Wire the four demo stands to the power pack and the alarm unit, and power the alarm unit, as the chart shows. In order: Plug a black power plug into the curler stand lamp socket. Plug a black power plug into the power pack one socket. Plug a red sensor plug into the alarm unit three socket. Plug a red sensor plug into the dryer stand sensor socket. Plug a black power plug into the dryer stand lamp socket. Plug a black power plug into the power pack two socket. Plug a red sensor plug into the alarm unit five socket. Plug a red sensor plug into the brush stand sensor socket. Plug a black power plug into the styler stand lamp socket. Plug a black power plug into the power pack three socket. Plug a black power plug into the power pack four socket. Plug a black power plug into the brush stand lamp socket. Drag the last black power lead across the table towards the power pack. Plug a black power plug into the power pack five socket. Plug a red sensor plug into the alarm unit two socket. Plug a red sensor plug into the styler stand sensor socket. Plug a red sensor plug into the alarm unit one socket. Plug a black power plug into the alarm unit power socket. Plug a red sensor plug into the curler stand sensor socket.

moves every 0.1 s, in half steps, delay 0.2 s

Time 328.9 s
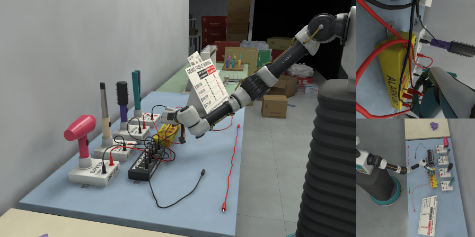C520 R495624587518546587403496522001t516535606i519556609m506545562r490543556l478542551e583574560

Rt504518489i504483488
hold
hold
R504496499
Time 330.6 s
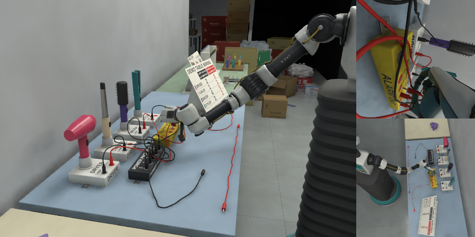C520 R495622589518546587403497522001t517535607i521555609m506545562r490543556l478542551e583573562

R503506500
R503502500
R503502500
Rt502511494i500489493
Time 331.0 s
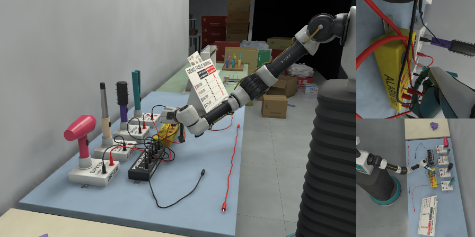C520 R495624589518546587403497522001t516535607i521555609m506545562r490543556l478542551e583573561

R503502498t502513493i500488492
Rt503514492i501486491
R504502499t504516491i501485490
Rt504517490i502483488
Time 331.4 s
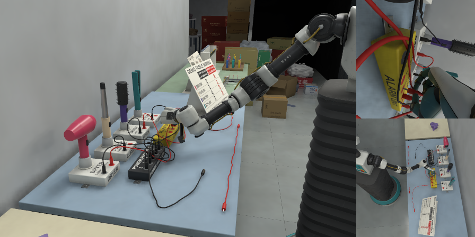C520 R494624589518546587403496522000t515535606i520555609m506545562r490543556l478542551e583573560

Rt505518490
hold
hold
R503502498504500499500t505523485i505478483
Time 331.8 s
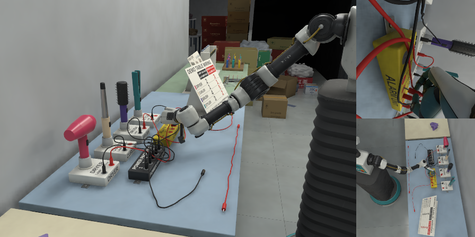C520 R495625589518546587403497522000t515535606i519555609m506545562r490543556l478542551e583574560

R505506494510500497500t506525483i506477481
R506510491512500499500
R506516491510500497500
R506520491508500497500
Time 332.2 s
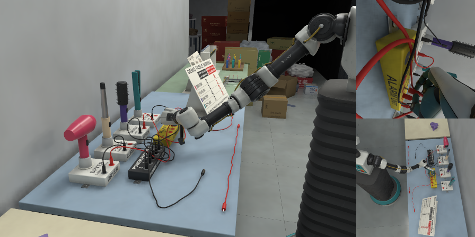C520 R495625589519541589403496522000t515535606i519555609m506545562r490543556l478542551e582574557

R506524491
R508526491502500499500
R511526492
R510522490
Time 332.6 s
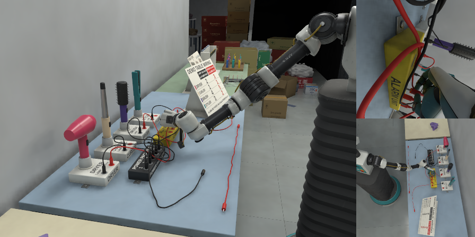C520 R494626589519537591403495523000t511537605i518556609m506545562r490543556l478542551e580573550

hold
hold
hold
Rt511523485i506475481
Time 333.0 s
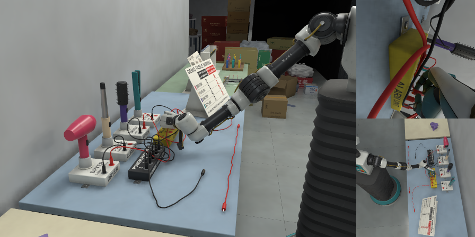C520 R494627589520537591403495523000t510538605i518556609m506545562r490543556l478542551e579572547

hold
R512510489
R510500490
R509492496
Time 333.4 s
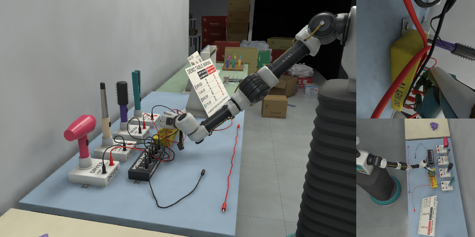C520 R494628588520537591403496523000t508538605i519554609m506545562r490543556l478542551e579573547

R509488498
R507488500t513522487i505478483
Rt512518490i504482487m500500499r500501499l500500499
Rt511514493i503485490m500501498l500501499
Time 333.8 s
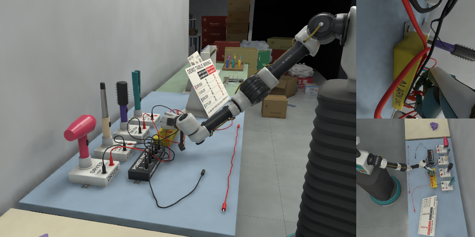C520 R495627588519537591403496522000t508538605i519553609m506545562r490543556l478542551e581574550

R504494499t511512495i502487492m500500499
Rl501500500
Rm500499501
hold
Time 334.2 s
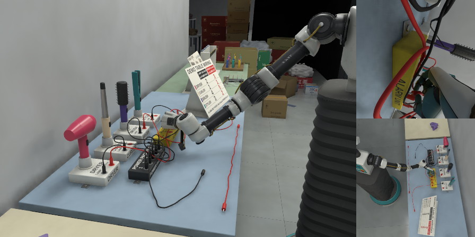C520 R495627588519537591403496522000t510536606i519554609m506546561r490544555l478543550e581574551

hold
R504498499498500501500
R506500501497500500500
R507504500497500500500t509515492i502485489m500500501r500499501l500499501
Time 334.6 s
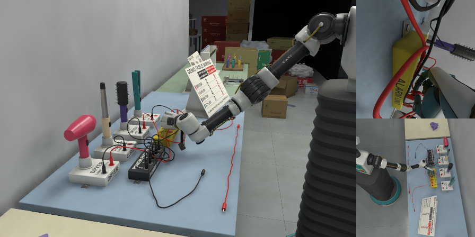C520 R495627588519537591403496522000t510536606i520554610m507545562r490544555l478542550e581574551

R509510498497500500500t509518490i502483487
R508514497t509520488i503481485
R508516497497500500500t510522487i504479484
R506516495t512523486i504478482
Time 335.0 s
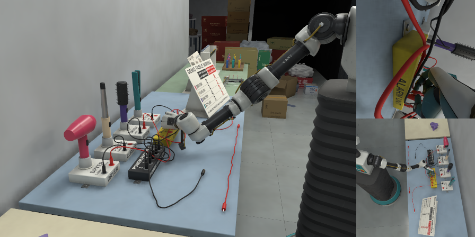C520 R495628588519539590403496523000t509537606i520554609m506545563r490543556l478541551e581574551

R508514497t514525484i505477480
hold
hold
hold
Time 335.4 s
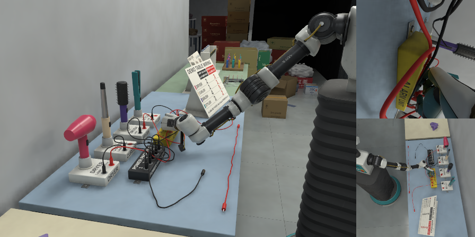C520 R495630588520539590403496523000t505538605i519551608m506545563r490543556l478541551e580573548

hold
hold
hold
R506502498
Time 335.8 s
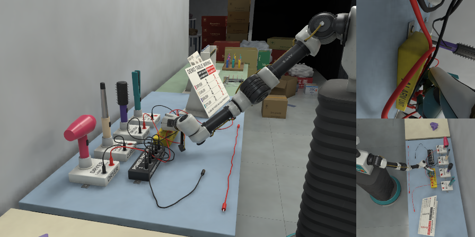C520 R495630588519539590403496523000t505538605i519551608m507545563r490543556l478541551e580573548

R506496501t515521487i505481484
R506492501t514517491i503484488
R506490501t514515493i503486490
R504482499t514513494i503488491
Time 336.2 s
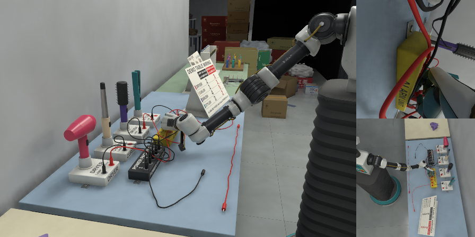C520 R495630588519540590403497523000t505538605i519551608m507545563r490543556l478541551e581574550

R504474499t513509497i501492494m500500499r500501499
R504466499t513506499i501495496
R506464501m500501500r500501500
R503462500t508507498i499493496m500500501r500500501
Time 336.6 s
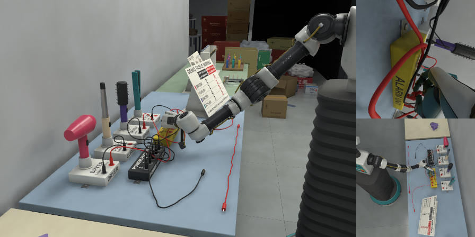C520 R495626588519540590403497522000t510536607i521554610m507545562r490543555l478541551e582574555

R503464500m500500502r500499501l501500501
R502476499m500499502r500499501
R504488499r500499501l501500501
Ri501492496m500500501
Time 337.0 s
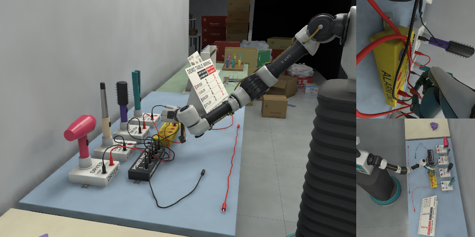C520 R496620588519540590403497522001t515534609i519555610m507545564r490543557l478541551e583574561

Rm500500501r500500501l500500501
R502496499
hold
hold
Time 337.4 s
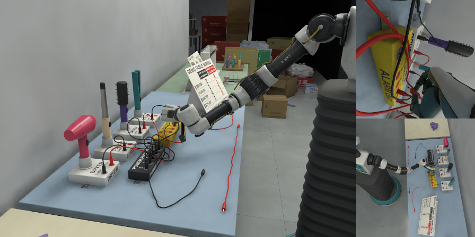C520 R496620588520539590403497523001t515534609i519555610m506544565r490542558l478541552e583574561

R502486499
R500476500498500501500
R498462501494500502500
R498454501488500504500
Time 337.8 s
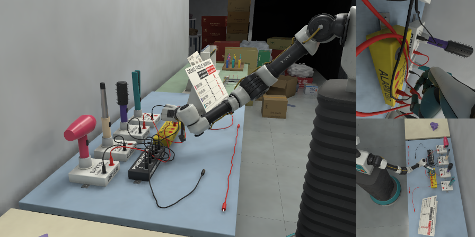C520 R495618588519540590403497522001t516534609i519555610m506544565r490543558l478541553e583573562

R497442500482500506500
R498434497476500505500
R501434492476500505500t501509495i501492495m500500501r500499501
R504442489480500503500t502510495i502491495r500499500
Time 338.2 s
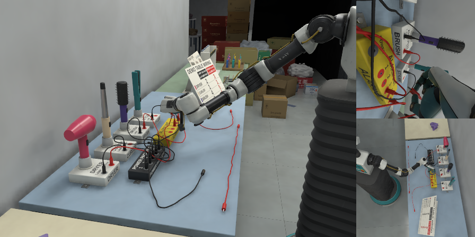C520 R494608588517551584403496522001t516534609i519555610m506544565r490543558l478541553e581565575

R506464491486500501500i502490494m500500499r500500499l501500499
Rt502511495m500500498
Rt502510495r500501498
Rt502508496i501492496
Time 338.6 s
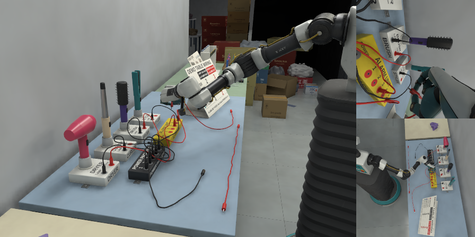C520 R495601586516560579403497522001t515534608i519555610m507544565r490542558l478541552e578555584

Rm500500501r499500500l500500501
Rr500500501
hold
R502494496
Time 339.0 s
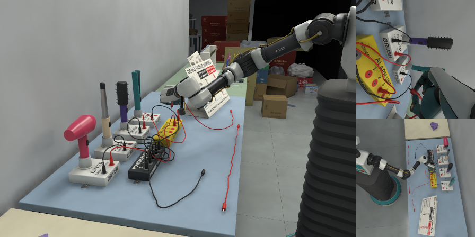C520 R494601586516560578403497523001t515534608i518555610m507544565r490542557l478541552e578554585

R503496490 B499498499
R505496484 B499496497
R506498478500498500500 B498495495
R505496471501496502500m500500501r500499501 B497493493
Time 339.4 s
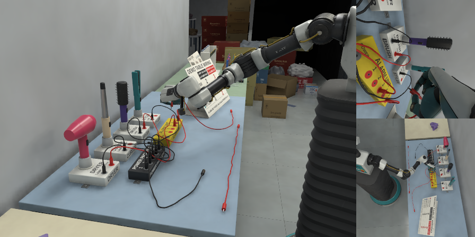C520 R494601586516560578403497523001t515534608i518555610m507544565r490543558l478541553e578555584

R508496464500496500500 B497491492
R507496457500496500500 B496490491
R505496451500496500500 B496489490
R509496446502494499500 B495487488
